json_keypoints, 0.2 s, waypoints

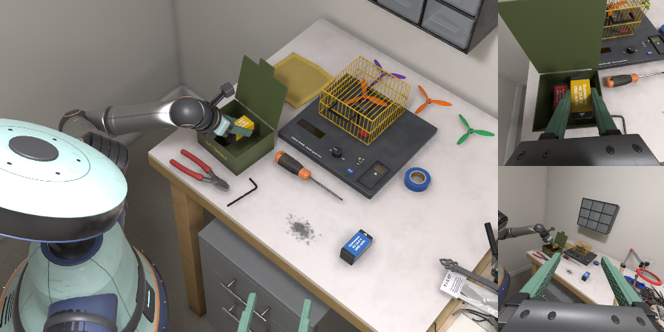R 379 -113 376, 26 96 -11, 96 -24 15, 80. L 334 505 102, 51 43 -74, 65 -76 1, 35. Camera 312 -649 1445, 2 61 -79, 100 -4 0
{"right": {"points": [347.9, -227.6, 389.7, 331.0, -100.4, 369.1, 426.9, -124.6, 383.9]}, "left": {"points": [272.0, 453.8, 191.2, 351.6, 484.0, 102.2, 315.7, 526.2, 101.7]}}

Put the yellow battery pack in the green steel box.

{"right": {"points": [347.8, -227.6, 389.6, 331.0, -100.4, 369.0, 426.9, -124.6, 383.8]}, "left": {"points": [280.3, 459.8, 163.6, 358.6, 493.9, 76.1, 327.7, 530.2, 75.6]}}
